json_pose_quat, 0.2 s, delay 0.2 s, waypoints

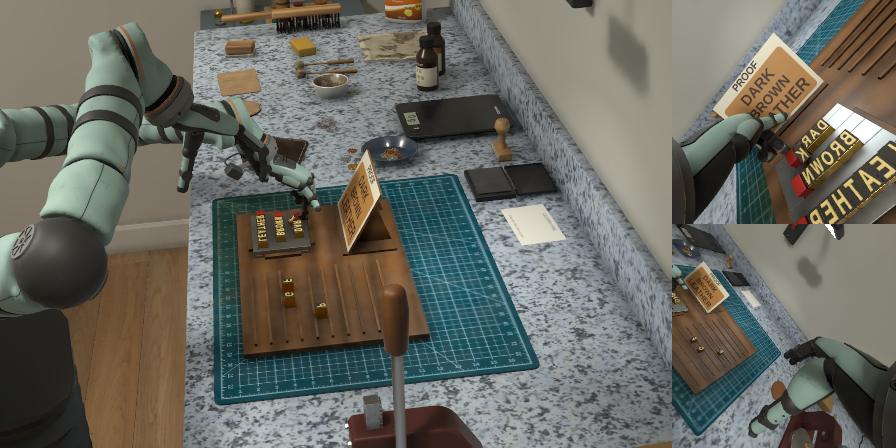R 418 -207 327, 0 0 -100, 100 0 0, 81, tips 13 -10 103, 18 89 104, 3 90 105. L 587 183 38, 0 0 -100, -98 18 0, 0, tips 42 -74 76, 13 -50 107, 5 -37 63. Base. Camera 261 -1457 952, 20 85 -49, 96 -27 -6
{"right": {"position": [0.418, -0.207, 0.327], "rotation": [0.000, 0.706, 0.708, 0.001], "gripper": 0.081, "thumb": [0.013, -0.010, 0.103], "index": [0.018, 0.089, 0.104], "middle": [0.003, 0.090, 0.105]}, "left": {"position": [0.587, 0.183, 0.038], "rotation": [0.000, -0.642, 0.767, -0.002], "gripper": 0.000, "thumb": [0.042, -0.074, 0.076], "index": [0.013, -0.050, 0.107], "middle": [0.005, -0.037, 0.063]}, "base": [0.000, 0.000, 0.000]}

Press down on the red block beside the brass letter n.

{"right": {"position": [0.419, -0.206, 0.326], "rotation": [0.001, 0.706, 0.708, 0.000]}, "left": {"position": [0.586, 0.186, 0.030], "rotation": [-0.002, -0.643, 0.766, 0.004], "thumb": [0.027, -0.038, 0.066], "index": [0.010, -0.040, 0.104]}, "base": [0.000, 0.001, 0.000]}
